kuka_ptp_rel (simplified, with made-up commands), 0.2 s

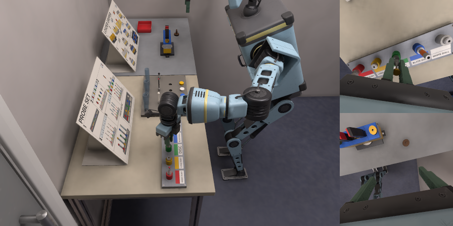R joints 24 110 19 113 115 -96 28, 380 -441 218, 0 0 -100, 0 -100 0, 110. L joints 136 69 -115 82 -83 84 157, 510 523 62, 0 0 -100, -56 -83 0, 14. Torso joints 405. Base. Camera 516 1237 935, -1 -71 -70, -100 2 0

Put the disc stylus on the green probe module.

L: PTP_REL {A1 -0.50, A2 0.14, A3 -0.01, A4 -0.04, A5 0.10, A6 -0.55, A7 -0.15}
L: GRIP(0.0)
